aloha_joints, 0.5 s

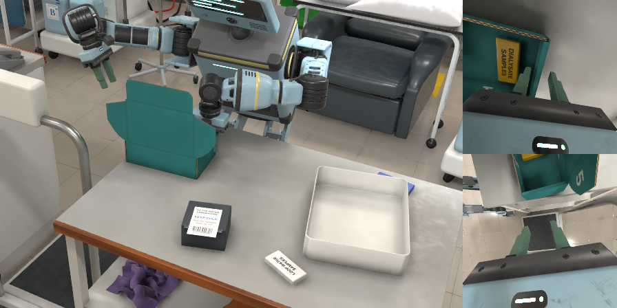R joints 140 57 -75 87 -64 104 -51, 523 -315 216, 1 38 -93, 100 0 1, 41. L joints 137 18 -93 88 -79 91 -109, 534 47 71, 0 0 -100, -1 100 0, 36. Torso joints 286. Base. Camera 2052 643 1114, -79 -27 -55, -35 93 5
[2.384, 0.309, -1.621, 1.540, -1.374, 1.596, -1.905, 0.33, 2.437, 0.999, -1.309, 1.523, -1.109, 1.816, -0.882, 0.38, 0.286, 0.000, 0.000, 0.000]

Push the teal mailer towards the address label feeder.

[2.361, 0.313, -1.633, 1.550, -1.394, 1.576, -1.900, 0.06, 2.439, 0.998, -1.308, 1.522, -1.109, 1.817, -0.881, 0.38, 0.286, 0.000, 0.000, 0.000]
